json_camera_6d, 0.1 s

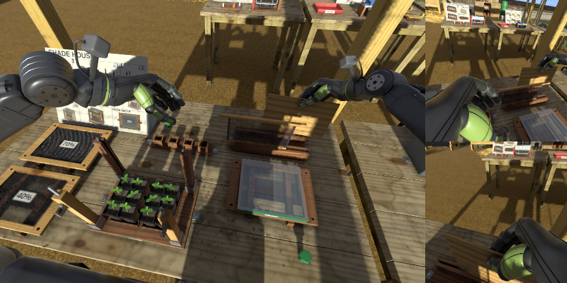R 301 -133 659, -60 44 67, 18 -74 65, 0, tips 16 37 124, 21 52 125, 4 51 125, -12 50 121, -27 48 109. L -87 -71 448, 68 55 48, -17 76 -63, 42, tips 15 -18 124, 21 -75 126, 3 -76 125, -13 -76 122, -28 -78 110. Base. Head 11 50. Camera 607, 0 -64 -76
{"right": {"position": [0.301, -0.133, 0.659], "rotation": [-0.781, -0.510, -0.360, 0.180, -0.737, 0.652], "gripper": 0.000, "thumb": [0.016, 0.037, 0.124], "index": [0.021, 0.052, 0.125], "middle": [0.004, 0.051, 0.125], "ring": [-0.012, 0.050, 0.121], "little": [-0.027, 0.048, 0.109]}, "left": {"position": [-0.087, -0.071, 0.448], "rotation": [0.710, -0.344, -0.615, -0.174, 0.760, -0.626], "gripper": 0.042, "thumb": [0.015, -0.018, 0.124], "index": [0.021, -0.075, 0.126], "middle": [0.003, -0.076, 0.125], "ring": [-0.013, -0.076, 0.122], "little": [-0.028, -0.078, 0.110]}, "base": [0.000, 0.000, 0.000], "head": [0.192, 0.868]}

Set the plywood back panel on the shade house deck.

{"right": {"position": [0.301, -0.133, 0.659], "rotation": [-0.780, -0.511, -0.360, 0.181, -0.736, 0.653], "gripper": 0.000, "thumb": [0.017, 0.056, 0.117], "index": [0.020, 0.042, 0.121], "middle": [0.004, 0.046, 0.122], "ring": [-0.012, 0.049, 0.121], "little": [-0.026, 0.048, 0.109]}, "left": {"position": [-0.087, -0.071, 0.448], "rotation": [0.710, -0.344, -0.615, -0.174, 0.760, -0.626], "gripper": 0.042, "thumb": [0.015, -0.018, 0.124], "index": [0.021, -0.075, 0.126], "middle": [0.003, -0.076, 0.125], "ring": [-0.013, -0.076, 0.122], "little": [-0.028, -0.078, 0.110]}, "base": [0.000, 0.000, 0.000], "head": [0.192, 0.868]}
